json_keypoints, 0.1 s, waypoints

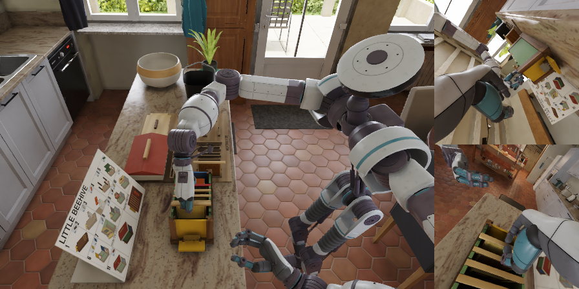R 709 122 1117, -6 -3 -100, 21 98 -4, 0, tips 24 43 134, 28 69 136, 9 55 79. L 576 342 1153, 96 -13 24, 15 99 -7, 26, tips 21 -35 153, 29 -81 154, 6 -81 155. Base. Camera 712 767 1986, -12 -74 -66, -99 14 2
{"right": {"points": [716.5, 124.9, 1237.1, 707.3, 111.9, 1117.7, 711.5, 131.5, 1117.0], "thumb": [24.0, 42.9, 133.7], "index": [27.6, 69.3, 135.7], "middle": [9.0, 55.3, 79.2]}, "left": {"points": [460.2, 357.5, 1124.1, 579.0, 364.9, 1151.5, 572.4, 319.8, 1154.5], "thumb": [21.3, -34.8, 153.1], "index": [29.3, -80.5, 154.3], "middle": [5.6, -81.3, 154.8]}, "base": [0.0, 0.0, 0.000]}

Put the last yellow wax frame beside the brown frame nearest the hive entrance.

{"right": {"points": [715.0, 125.1, 1230.0, 706.7, 112.3, 1110.5, 710.9, 132.2, 1109.8], "thumb": [25.2, 49.0, 131.1], "index": [28.3, 64.4, 133.0], "middle": [9.0, 55.3, 79.1]}, "left": {"points": [460.5, 357.9, 1123.2, 579.1, 365.3, 1151.5, 572.3, 319.9, 1154.7], "thumb": [21.4, -34.0, 153.9], "index": [29.3, -79.8, 154.2], "middle": [5.7, -81.2, 154.8]}, "base": [0.1, 0.6, 0.001]}
